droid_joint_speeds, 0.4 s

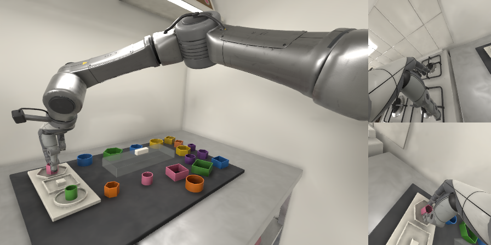R joints 96 59 -113 69 -97 46 -115, 774 -361 50, -2 2 -100, 89 -45 -3, 11, tips 15 31 134, 17 68 135, 7 49 68, -11 46 60. L joints 86 35 -57 105 58 -100 79, 674 0 254, 0 0 -100, -100 0 0, 104, tips 9 10 133, 25 -112 135, 7 -113 135, -11 -113 131. Torso joints 670. Base. Camera 291 8 320, 27 -93 -23, -95 -30 9

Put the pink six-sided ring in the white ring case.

[0.00, 0.00, 0.00, 0.00, -0.01, 0.00, 0.01, 0.88, -0.002, -0.029, 0.006, -0.004, 0.031, 0.007, 0.000, 0.000, 0.000, 0.000, 0.000, 0.000, 0.00, 0.00, 0.00, 0.00, 0.00, 0.00, 0.00, 0.00, 0.000, 0.000, 0.000, 0.000, 0.000, 0.000, 0.000, 0.000, 0.000, 0.000, 0.000, 0.000, 0.000, 0.000, 0.000, 0.000]
